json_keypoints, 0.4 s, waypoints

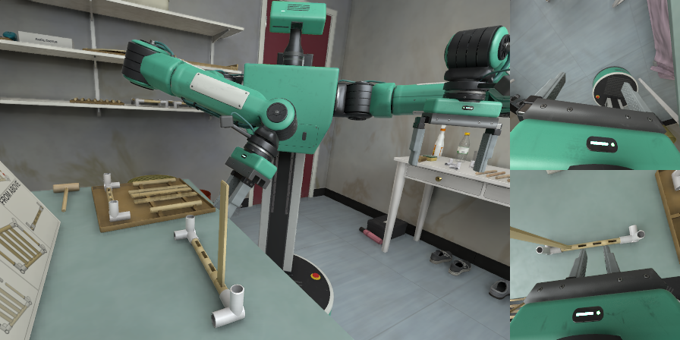R 624 -71 119, 34 -42 -84, -77 -63 0, 32. L 523 355 236, 0 0 -100, 0 -100 0, 110. Base. Camera 1106 67 327, -96 -16 -25, -18 98 7
{"right": {"points": [583.4, -20.1, 219.2, 644.6, -54.4, 118.4, 604.3, -87.5, 118.6]}, "left": {"points": [523.2, 355.2, 355.8, 522.9, 289.9, 235.9, 522.9, 419.9, 235.6]}, "base": [0.0, 0.0, 0.000]}

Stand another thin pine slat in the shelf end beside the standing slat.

{"right": {"points": [525.1, -147.9, 241.2, 552.8, -144.2, 121.6, 513.3, -178.1, 122.8]}, "left": {"points": [523.0, 355.3, 355.6, 522.9, 290.2, 235.7, 522.9, 420.2, 235.6]}, "base": [-0.1, 0.1, 0.000]}
